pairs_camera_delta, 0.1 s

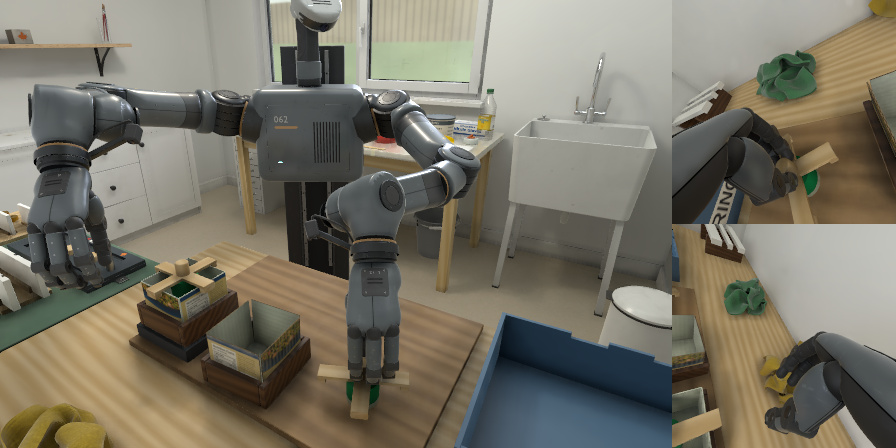R -330 58 561, 12 90 42, 15 40 -90, 40, tips 17 19 124, 26 75 125, 6 75 125, -15 75 121. L 36 188 552, 2 91 40, 2 -40 91, 13, tips 17 -33 123, 25 -63 124, 6 -63 124, -14 -59 121. Camera 467, -1 -92 -40

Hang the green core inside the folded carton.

R: position x=+0 y=+0 z=+0 grip=+1 thumb thumb_x=+0 thumb_y=-1 thumb_z=+0 index index_x=+0 index_y=+0 index_z=+0 middle middle_x=+0 middle_y=+0 middle_z=+0 ring ring_x=+0 ring_y=+0 ring_z=+0 | L: position x=+0 y=-11 z=-5 rotation rx=+0.1 ry=+0.0 rz=+0.0 grip=-13 thumb thumb_x=+2 thumb_y=-12 thumb_z=-3 index index_x=-1 index_y=+9 index_z=-3 middle middle_x=+0 middle_y=+5 middle_z=-2 ring ring_x=+0 ring_y=+1 ring_z=+0
